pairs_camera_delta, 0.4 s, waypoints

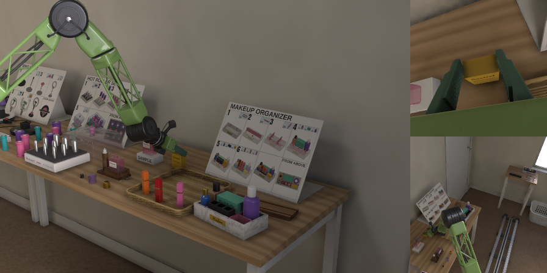R -101 64 2019, 55 38 75, 74 20 -64, 51. Base. Camera 745, 0 -95 -31

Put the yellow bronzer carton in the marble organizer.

position x=+24 y=-92 z=-92 rotation rx=-0.1 ry=+0.6 rz=+0.1 grip=-6 | base forward=+0 left=+0 turn_left=+0.0
